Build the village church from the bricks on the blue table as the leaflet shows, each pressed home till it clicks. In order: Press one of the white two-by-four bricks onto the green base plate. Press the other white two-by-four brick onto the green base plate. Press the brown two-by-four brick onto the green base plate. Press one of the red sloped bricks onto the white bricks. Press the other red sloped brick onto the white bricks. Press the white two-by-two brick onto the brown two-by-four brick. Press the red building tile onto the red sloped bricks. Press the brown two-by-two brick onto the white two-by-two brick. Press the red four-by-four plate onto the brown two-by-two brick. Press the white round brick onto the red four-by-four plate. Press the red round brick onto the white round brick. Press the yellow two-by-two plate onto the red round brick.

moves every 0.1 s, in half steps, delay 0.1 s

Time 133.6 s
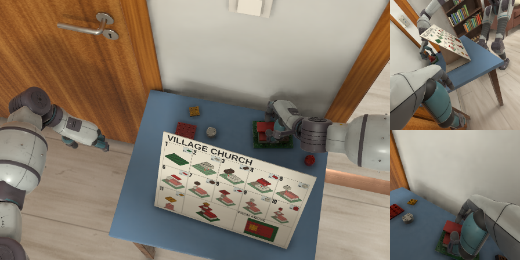C567 R549847398464593496500504600014t524534634i526580636m509556579e673762335 L410837377500600500401500512050t521490653i521394655m509446593e391758278

R504508499
R500508500
hold
R500504500
hold
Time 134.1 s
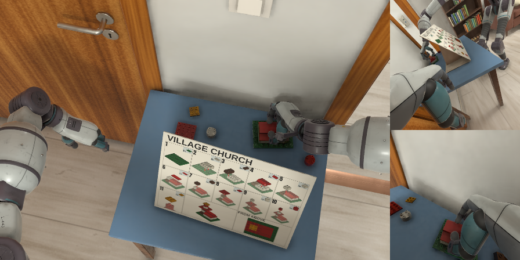C567 R550849398464593496500504600014t524534634i526580636m509556579e673763334 L410837377500600500401500512050t521490653i521394655m509446593e391758278

R500502500
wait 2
R500506500t501509496i502490495
R500510500t501510495i502488494
R500514500t501513494i503486493
R500516500t501515494i503484493
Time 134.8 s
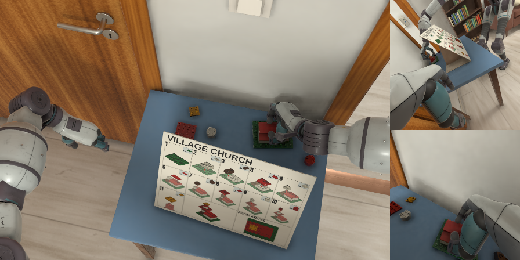C567 R550849398464593497500504600014t525534633i526580635m509556579e673763334 L410837377500600500401500512050t521490653i521394655m509446593e391758278

R500520500t501517493i503482492
R500524500t501519492i503480491
R500526500t501520491i503480490
R500528500t502520491
R500532500i504479490
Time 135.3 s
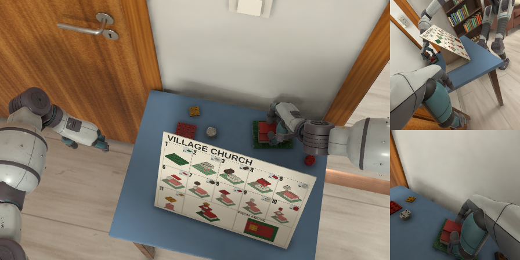C567 R550850398464593497500503600014t525534633i526580635m509556579e673764334 L410837377500600500401500512050t521490653i521394655m509446593e391758278

R500534500
hold
R500530500
R498518499
R498504499
R498502499e497494503
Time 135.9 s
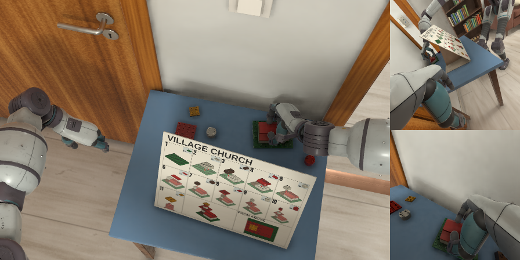C567 R550850398464593497500503600014t525534633i527580635m509556579e673764334 L410837377500600500401500512050t521490653i521394655m509446593e391758278

hold
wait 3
R500502500t501514494i502485493
R500500500t500504498i500495498
Rt500499500i500501500
R500498500
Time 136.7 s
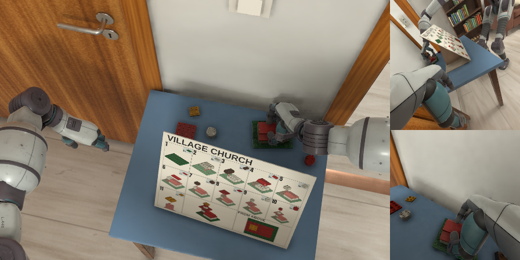C567 R550850397464593496500504600014t525534634i526580636m509556579e673763335 L410837377500600500401500512050t521490653i521394655m509446593e391758278

R500494500t500498500i500501500
R501488498501498498500t500498500i500501500
R505474489502482494500t500496500i499505500m500499503
R513462479501464488500t500494500i499508500m500499507
R534468477504448478500t499493500i498509500m500500507e528456475
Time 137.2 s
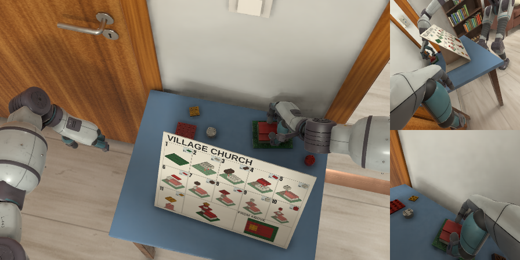C567 R552845395469595493488503599021t525529634i526585636m509555582e676760333 L410837377500600500401500512050t521490653i521394655m509446593e391758278

R554480480508436471500t499496500m500500508
R570490489513432470500m500500507
R580496497514432473500m500499506
R584500500518434474500e538480457
R577504502521436479500
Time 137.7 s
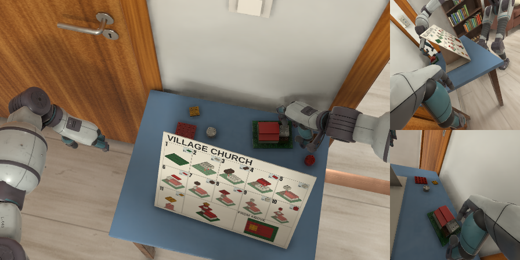C567 R570843393498600496436502577027t524525634i525591636m509554592e685752323 L410837377500600500401500512050t521490653i521394655m509446593e390758278

R567508499520438483500
R559512497521440485500
R542510498522440488500
R529510500524440490500e514500481
R520510502521440494500e508508488
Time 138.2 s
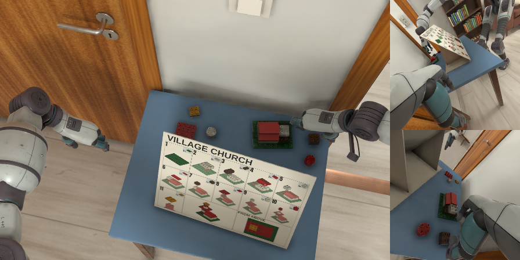C567 R584845393507598519405500532027t524525634i525591636m509554592e692753314 L410837377500600500401500512050t521490653i521394655m509446593e390758278

R515514505516444496500e507520492
R512522503511448499500e501536498
R507526504506464500500
R506528502502482501500
R502518501
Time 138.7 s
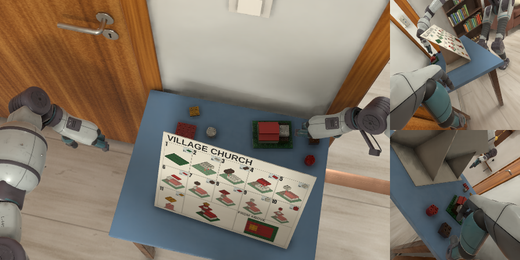C567 R587850394499596529400500495027t524525634i525591636m509554592e692759314 L410837377500600500401500512050t521490653i521394655m509446593e391758278

hold
hold
hold
hold
R498510499502504501500
R499520498502506501500
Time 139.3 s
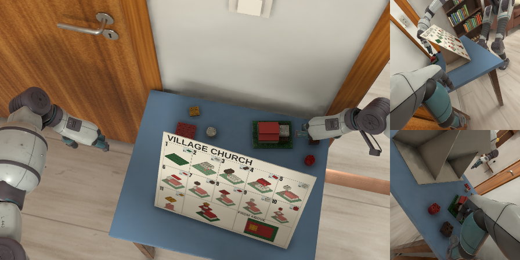C567 R586851394499596529400500496027t524525634i525591636m509554592e692759314 L410837377500600500401500512050t521490653i521394655m509446593e391758278

R499528498500506500500
R498530499500504500500
R500528500
R501522498
R500514500
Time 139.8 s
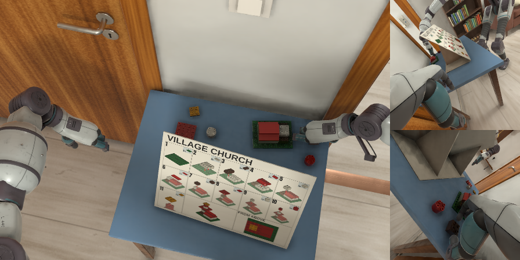C567 R586858394500596529400500499027t524525634i525591636m509554592e691761315 L410837377500600500401500512050t521490653i521394655m509446593e391758278

R500508500
hold
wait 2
Rt500504500i501496500
Rt500508500i501492500
Rt500511500i501490500
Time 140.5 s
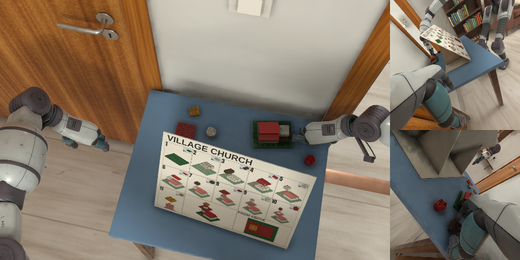C567 R586859394500596529400500499024t524526634i525589636m509554592e691761315 L410837377500600500401500512050t521490653i521394655m509446593e391758278

Rt500510500i500494500
Ri501495500
Rt501497498i501496498
Rt501505496i502487494m500500497
Rt502514493i504481490m500499496
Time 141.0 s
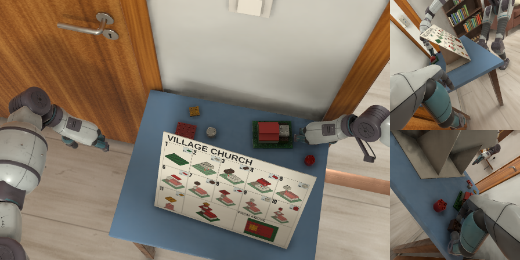C567 R586859394500596529400500499015t524532634i526581635m509554592e691761315 L410837377500600500401500512050t521490653i521394655m508446593e391758278

Rt501518493i503483491
Rt502521492i504480491m500500496
R500498500m500500496
R500492500i503479490m500500496
R500474500t502518493i501480490m500500496
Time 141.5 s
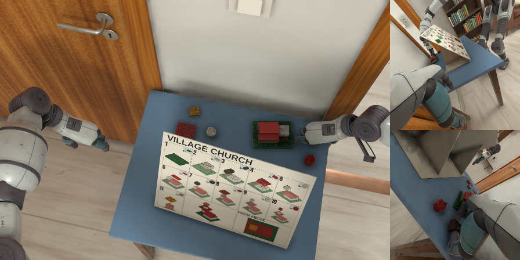C567 R586859394500596529400500499012t524534633i529579636m509554586e691761315 L410837377500600500401500512050t521490653i521394655m509446593e391758278

R500444500t502516493i501481490m500500496
R494432500500510500500t502515493i503482491m500500496e510480486
R485446502501528498500t502514494i503483492m500501497e503476497
R478464504499542498500t501513494i503484492
R474472505498546499500m500502499
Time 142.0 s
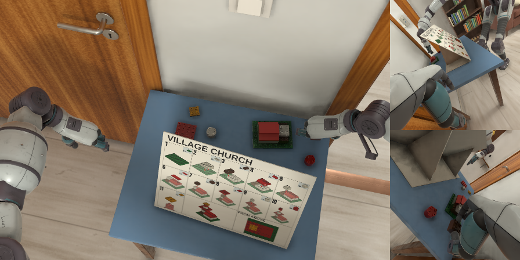C567 R585847394504596529401501512013t525534634i527580636m509554580e692757313 L410837377500600500401500512050t521490653i521394655m509446593e391758278

R474480505500548500500t501512495i502485493m500502499e493514508
R474492503502550501500e493530510
R474500503502550501500e487540517
R469500506500556500500e474542532
R464500508500568500500e459544548
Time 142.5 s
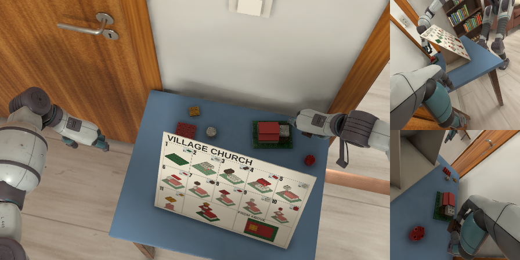C567 R579843395516596524415501553014t525534634i526580636m509556579e689763318 L410837377500600500401500512050t521490653i521394655m509446593e391758278

R458500508502576499500
R455500510502584499500
R455502510501584498500
R460504509501578496500e405532582
R469506507501564496500e413522568
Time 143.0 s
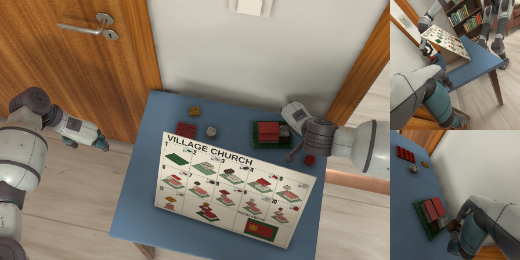C567 R569843397526596508470500595014t525534634i526580636m509556579e670773336 L410837377500600500401500512050t521490653i521394655m508446593e391758278

R478506504501544496500t501511495
R487508500499526496500
R494506498499514498500
R496504499499508498500
hold
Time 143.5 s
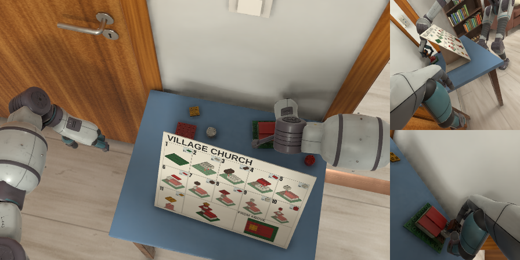C567 R565844398529596500500500600014t525534634i526580636m509556579e660776343 L410837377500600500401500512050t521490653i521394655m509446593e391758278

hold
hold
hold
hold
R498504499502498499500
R498510499505498497500
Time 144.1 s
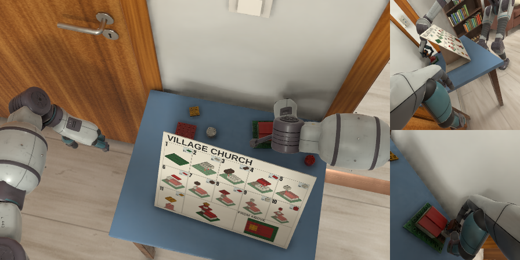C567 R564844398530595500500500600014t525534634i526580636m509556579e659776343 L410837377500600500401500512050t521490653i521394655m509446593e391758278

R496512499
R496510499
R498508499
R500506500
R500504500
